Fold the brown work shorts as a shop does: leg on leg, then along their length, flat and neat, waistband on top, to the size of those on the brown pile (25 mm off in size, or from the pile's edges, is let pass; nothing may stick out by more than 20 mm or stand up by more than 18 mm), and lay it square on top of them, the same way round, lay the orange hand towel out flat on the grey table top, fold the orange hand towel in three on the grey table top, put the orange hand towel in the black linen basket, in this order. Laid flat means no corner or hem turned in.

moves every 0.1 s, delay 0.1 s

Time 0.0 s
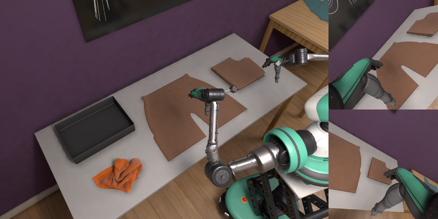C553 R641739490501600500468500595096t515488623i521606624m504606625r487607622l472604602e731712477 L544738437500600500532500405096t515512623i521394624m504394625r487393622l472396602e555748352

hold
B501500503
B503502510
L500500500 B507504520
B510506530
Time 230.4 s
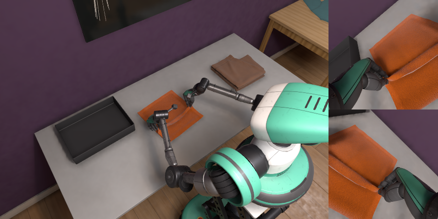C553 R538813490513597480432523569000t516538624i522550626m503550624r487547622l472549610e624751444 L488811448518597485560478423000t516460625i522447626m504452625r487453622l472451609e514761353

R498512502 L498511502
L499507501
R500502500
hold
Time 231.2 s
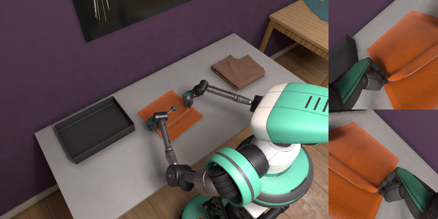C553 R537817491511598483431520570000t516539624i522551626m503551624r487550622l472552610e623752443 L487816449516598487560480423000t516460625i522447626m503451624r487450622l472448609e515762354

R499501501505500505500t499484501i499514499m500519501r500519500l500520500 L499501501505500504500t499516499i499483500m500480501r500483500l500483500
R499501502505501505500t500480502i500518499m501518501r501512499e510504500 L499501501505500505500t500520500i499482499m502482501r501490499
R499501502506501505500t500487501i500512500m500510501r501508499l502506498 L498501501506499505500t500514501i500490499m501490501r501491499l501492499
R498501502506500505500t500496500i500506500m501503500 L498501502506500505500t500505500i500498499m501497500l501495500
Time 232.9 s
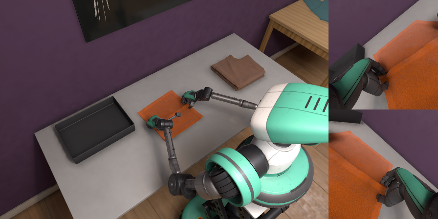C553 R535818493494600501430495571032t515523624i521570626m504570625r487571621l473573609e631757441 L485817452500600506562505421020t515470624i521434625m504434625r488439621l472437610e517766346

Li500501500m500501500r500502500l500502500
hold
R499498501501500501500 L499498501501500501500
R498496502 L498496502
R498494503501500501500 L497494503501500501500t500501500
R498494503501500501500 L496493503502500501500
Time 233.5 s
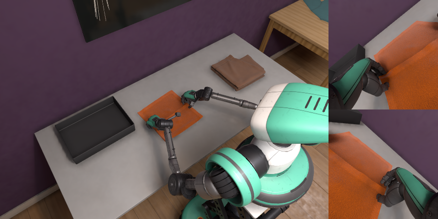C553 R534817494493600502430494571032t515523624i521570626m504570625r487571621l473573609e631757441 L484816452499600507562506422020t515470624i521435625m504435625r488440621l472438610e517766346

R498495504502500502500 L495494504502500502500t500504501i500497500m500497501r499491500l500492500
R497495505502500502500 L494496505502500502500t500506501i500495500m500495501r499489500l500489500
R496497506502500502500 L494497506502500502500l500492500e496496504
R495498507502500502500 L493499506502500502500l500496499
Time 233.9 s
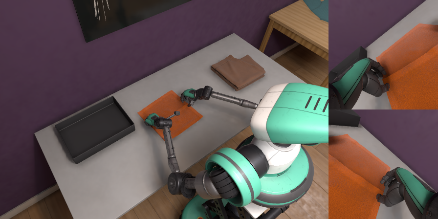C553 R533815496491599505430490571032t515523624i521570626m504570625r487571621l473573609e630756441 L482813455496599510561510422030t515476624i521431625m504431626r487430621l472428610e516765347

R495500507502500501500 L492499507502500502500
R495500507502500501500 L493500507502500501500
R496501506502500501500 L494500506
R498502504 L496502504501500501500
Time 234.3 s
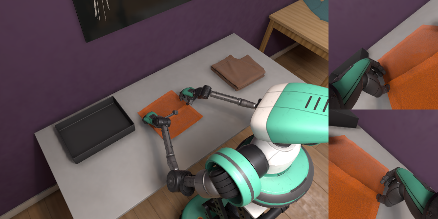C553 R531815499489599507430487571032t515523624i521570626m504570625r487571621l473573609e628756441 L479813457494599512561513422031t515477625i521430625m504430626r487429621l472427609e515764349

R499505502 L497503503
R499506501 L498506503
R499507501 L498507502
R499506501 L499507501
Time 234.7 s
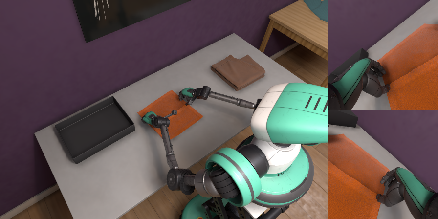C553 R530817500489599508430487571032t515523624i521570626m504570625r487571621l473573609e627755441 L478815459494599513561514422031t515477625i521430625m504430626r487429621l472427609e515763351

L500504500
hold
hold
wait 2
R499494500 L500495500499500499500
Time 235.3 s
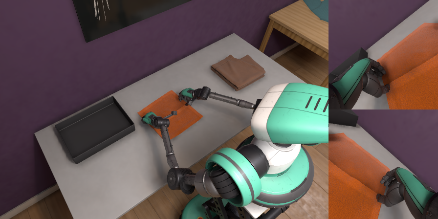C553 R530818500489599508430487571032t515523624i521570626m504570625r487571621l473573609e626755441 L478816459494599513561514422031t515477624i521430625m504430626r487429621l472427609e516763351

R499487501499500500500 L499489501
R498482503498500499500 L498484504499500499500
R497482506 L497483506498500499500
R493483510499500499500 L496482511
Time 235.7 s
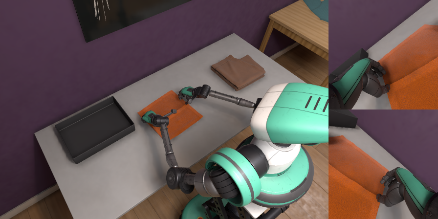C553 R530814501490599507430488571032t515523624i521570626m504570625r487571621l473573609e626754442 L477813459495599512561512422031t515477625i521430625m504430626r487429621l472427609e515762352

R490486514498500498500 L494486515499500499500
R488489516 L492489518499500499500
R490492516 L493493517499500499500
R494496510 L496496510499500499500
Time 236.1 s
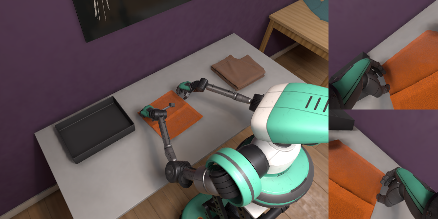C553 R526808506492600504430491571032t515523624i521570626m504570625r487571621l473573609e619749444 L475807465496599510561510422031t515477625i521430625m504430626r487429621l472427609e514758359

R498498503500500500500 L499498503
hold
hold
R500499500
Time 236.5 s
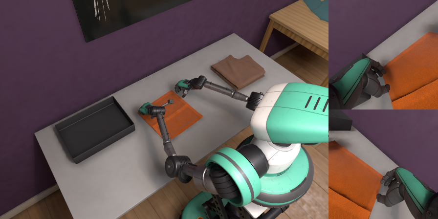C553 R524807508492600504430491571032t515523624i521570626m504570625r487571621l473573609e616747445 L474806468497600509561509422031t515477625i521430625m504430626r487429621l472427609e514756362

B505498502
B514494506
B523491510
B528489511
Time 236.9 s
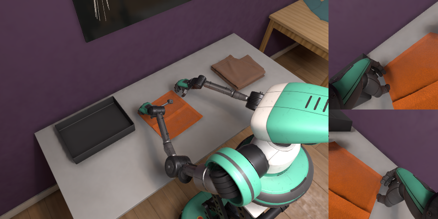C553 R523806509492600505430491570032t515523624i521570626m504570625r487571621l473573609e615747447 L473805468497600509562509422031t515477625i521430625m504430626r487429621l472427609e513756364

B529488511
B526489510
B518493508
B508497504
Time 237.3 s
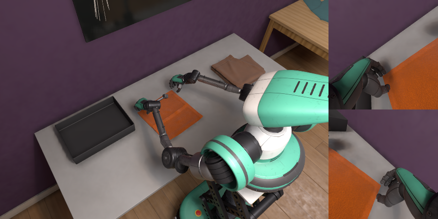C553 R515808520492600503427492568032t515523624i521570626m504570625r487571621l473573609e609747460 L466807478497600508564508424031t515477625i521430625m504430626r487429621l472427609e510756374

hold
hold
hold
hold
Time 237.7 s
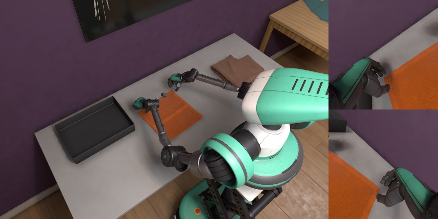C553 R513807521492600504427491568032t515523624i521570626m504570625r487571621l473573609e608747462 L465806478497600509565509424031t515477625i521430625m504430626r487429621l472427609e509756375

hold
hold
hold
hold
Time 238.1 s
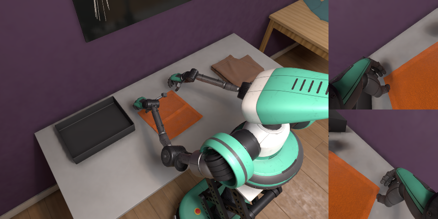C553 R513807521492600504427491568032t515523624i521570626m504570625r487571621l473573609e608747462 L465806478497600509565509424031t515477625i521430625m504430626r487429621l472427609e509756375

hold
R500499500e502504502 L500499500e499504499
R500499500e504509503 Le498509499
Re505514505 L500499500e496514498
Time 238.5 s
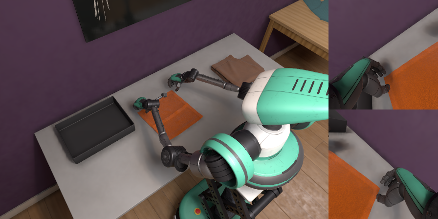C553 R513807521491600504427491568032t515523624i521570626m504570625r487571621l473573609e608747462 L465806478497600509565509424031t515477625i521430625m504430626r487429621l472427609e509756375

R500498500e506517506 Le495516498
Re506519507 Le494519499
Re506520508 Le494521499
R500499499e505521508 Le494521500
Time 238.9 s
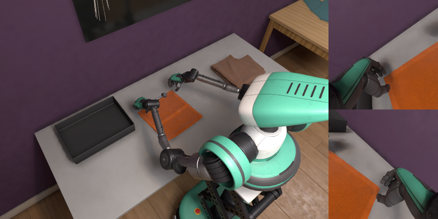C553 R513807521491600504427491568032t515523624i521570626m504570625r487571621l473573609e611756465 L465806478497600509565509424031t515477625i521430625m504430626r487429621l472427609e507765374

Re505520508 Le494520500
Re504518507 L500499500e494518501
R500499500e502515506 Le495516501
Re501512505 L500500500e496513501
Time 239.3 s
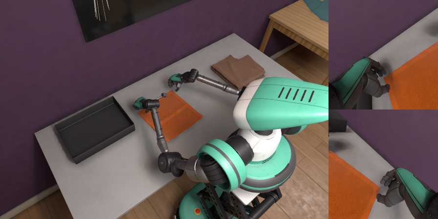C553 R513807521491600504427491568032t515523624i521570626m504570625r487571621l473573609e613764468 L465806478497600509565509424031t515477625i521430625m504430626r487429621l472427609e504773374

R500500500 Le497509501
hold
R500500499
L500500499
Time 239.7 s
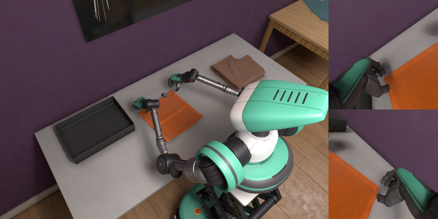C553 R513807521491600504427491568032t515523624i521570626m504570625r487571621l473573609e613766469 L465806478497600509565509424031t515477625i521430625m504430626r487429621l472427609e504776375

hold
hold
R499503501499500499500 L498502501
R497505503 L495504502499501499500
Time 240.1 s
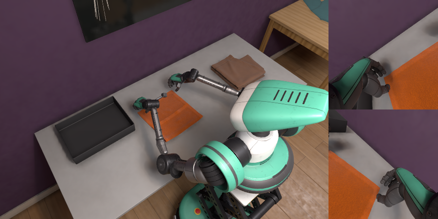C553 R513807521491600504427491568032t515523624i521570626m504570625r487571621l473573609e613766469 L465806478497600509565509424031t515477625i521430625m504430626r487429621l472427609e504775374

R496506504499501499500 L493506504498501498500
R495507504498502498500 L493507504498501498500
R495509504498502498500 L493507504498502499500
R495510504498502498500 L493508504498502499500
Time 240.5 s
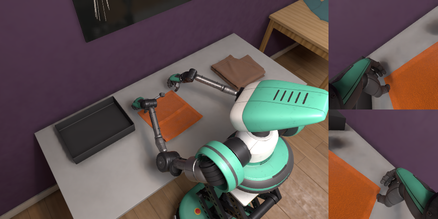C553 R512810523494600501428495569032t515523624i521570626m504570625r487571621l473573609e608764468 L462809480499600506564505423031t515477625i521430625m504430626r487429621l472427609e503773378

R495510505498502498500 L493509504498502498500
R495510504498502498500 L493510504
R496511503 L493510504499501499500
R497510502499500499500 L495511503498500499500
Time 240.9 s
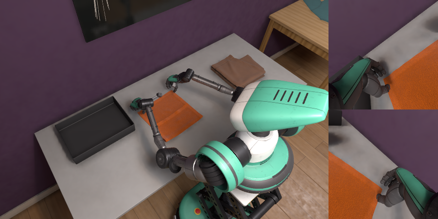C553 R510815524497600498430499571032t515523624i521570626m504570625r487571621l473573609e603762467 L459812481502600504562502422031t515477625i521430625m504430626r487429621l472427609e503770381

R498510501499500499500 L497510502
R499510501 L498509501
R500508501 L499509500
R500506500 L500508500
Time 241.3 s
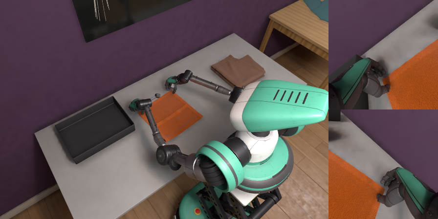C553 R509818525498600497430500571032t515523624i521570626m504570625r487571621l473573609e600761466 L458816482503600502562500422031t515477625i521430625m504430626r487429621l472427609e503769383

R500504500 L501505500
hold
hold
hold
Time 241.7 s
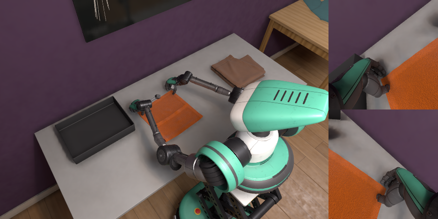C553 R509820525498600498430500571032t515523624i521570626m504570625r487571621l473573609e600761466 L458818482502600502562500422031t515477624i521430625m504430626r487429621l472427609e504769383

R501501499t500505500i500494500m500495500r500496500l500495500 L501502499t500494500i500504500m500506499r501504500l500505500
R502501498 L501502498
R502501498t500505500i500493500m500495500r500496500l500495500 L502502497i500504500m500506500r500504500l500505500
R502501498t500505500i500493500m500495500r500496500l500496500 L502502497t500495500i500504500m500505500r500504500l500505500
R502501498t500505500i500493499m500495500r500496500l500496500 L501502497t501496500i500504500m500505500r500504500l500505500
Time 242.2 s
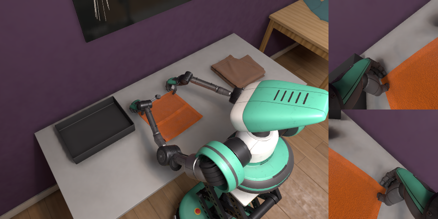C553 R510820524498600498430500571022t515528625i521564626m504565625r487567621l473568609e601762466 L459818481502600502562500422021t514471624i521434625m504436625r488433621l472432609e504770382

R502501498t500504500i500493499m500495500r500496500l500496500 L501502497t501496500i500505500m500505500r500504500l500505500
R502501499t500505500i500494500m500495500r500496500l500496500 L501502497t501495500i500505500m500505500r500504500l500504500
R502501499t500505500m500495500r500496500l500496500 L501502498i500505500m500505500r500504500l500504500
R502501498t500505500i500495500m500495500r500496500l500496500 L501502498t500496500i500505500m500506500r500504500l500504500
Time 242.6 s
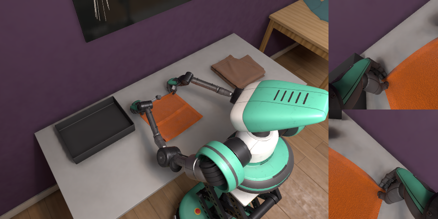C553 R511820523498600498430500571011t515532625i521557626m504559625r487562621l473563609e602763466 L459818481502600502562500422012t515467624i521439625m504441626r488438621l472438609e504771381

R502501498t500506500i500493499m500495500r500496500l500496500 L502502497t500495500i500505500m500506500r500504500l500504500
R502501498t500506500i500493499m500495500r500496500l500496500 L502502497t500495500i500505500m500506500r500504500l500504500
Rt500507499i500493498m500495499r500496500l500496500 L501502497t500495500i500506500m500506499r500504500l500504500
R501502499t500508499i499497499m500494499r500495500l500496500 Lt500494500i500507499m500507499r500504500l500505500
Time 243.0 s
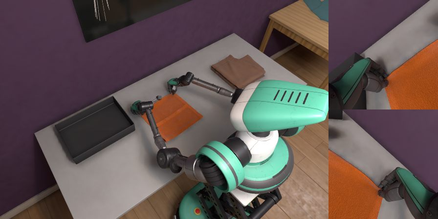C553 R511820522498600498430500571002t515536626i522552626m504553626r487557621l472557609e604764466 L460818480502600503562501422002t515463625i521444626m504447627r488443621l472444609e504772380

Rt500505499m500494500r500495500l500496500 Lt500495500i500509498r500504500l500505500
Rt501513496i499493498m500498499r500494500l500494500 Lt500487496i499510497m500505497r500508500l501505500
Rt503530488i498483493m501494496r500494500l500495500 Lt503470487i498519492m501510494
Rt506544476i497475487m501490493 Lt505456475i496527487m501514492
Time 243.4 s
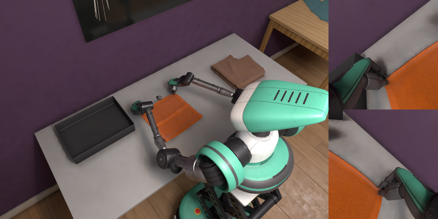C553 R511820522497600498430500571000t515536626i521552626m504550626r487551622l472553609e604764466 L460817480502600503562501422000t516462626i522445627m504449627r487448622l472449609e504772380

Rt506547472i495472486m501488493 L500503499t506453472i494528486m501515492l500501500
Ri492474486 Li491526487
Ri495472485 Li494528486
hold
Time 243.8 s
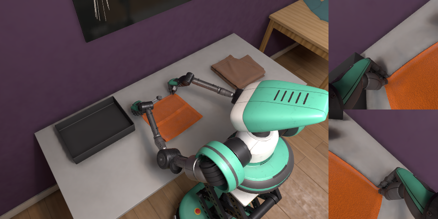C553 R512820522498600497430500571000t515540625i522551626m503550625r487547621l472549609e604764466 L460818479502600503562501422000t514460625i523446627m504451626r488453621l473451609e504772380

Lt507455472
R500501501t507545473
R500497501499500499500 L500498499499500499500
R501491501 L500493499498500499500
R501486500499500499500 L500488499498500499500
R501484499499500499500 L500484498498500499500
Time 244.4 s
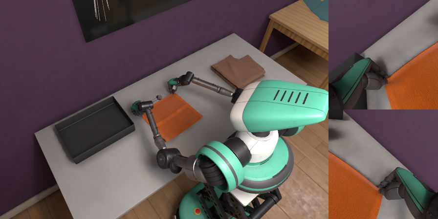C553 R512818522499600496430502571000t515541625i522552626m503550625r487547621l472549609e604764467 L460816479504600501562499422000t514459625i523446627m504451626r488453621l473451609e503771380

R502483497499500498500 L501483497499500499500
R503483496499500499500 L502483496499500499500
R506482494499500499500 L504483495499500499500
R508482492 L506481493499500499500
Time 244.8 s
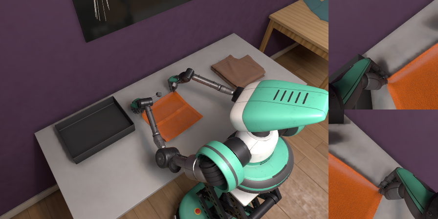C553 R512812521500600495430504571000t515541625i522552626m503550625r487547621l472549609e605763468 L461810478505600500562497422000t514459625i523446627m504451626r488453621l473451609e502771380

R510482490499500499500 L508482490
R511483488 L509482488
R512483487500500500500 L510483487
R512485486 L511484487500500500500
